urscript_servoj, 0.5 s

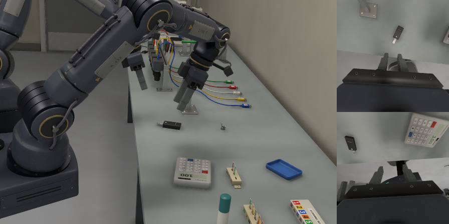R joints 3 37 11 76 -13 88 41, 477 -186 164, -33 17 -93, -46 -89 0, 55. L joints -25 31 2 102 -29 40 18, 490 31 149, 30 -14 -94, -44 -90 0, 26. Torso joints 473. Base. Camera -318 -1181 663, 56 73 -39, 81 -58 7
servoj([0.0535, 0.6529, 0.1871, 1.3295, -0.2333, 1.5316, 0.7102]) # right
rq_move(127) # right
servoj([-0.4295, 0.5328, 0.0335, 1.7774, -0.5136, 0.7036, 0.3227]) # left
rq_move(196) # left
set_torso([0.473])
set_base([0.000, 0.000, 0.0000])

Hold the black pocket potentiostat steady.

servoj([0.0307, 1.0159, 0.1690, 0.9431, -0.0839, 1.5881, 0.8917]) # right
servoj([-0.2924, 0.6381, 0.0553, 1.8842, -0.6132, 0.2884, 0.1488]) # left
set_base([0.000, 0.000, -0.0001])
